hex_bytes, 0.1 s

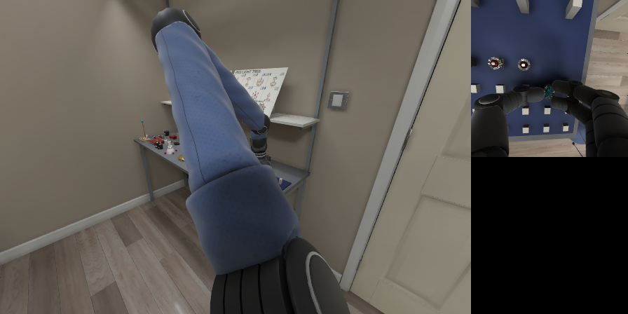R 139 509 793, 12 99 -2, 71 -10 -70, 10, tips 0 -20 158, 15 13 160, -15 13 160. Base. Head -72 22. Camera 1283, 0 39 92, 100 0 0

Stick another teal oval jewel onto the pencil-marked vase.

7E17F6794800800800FFF800800800800800800800800800800800800800800
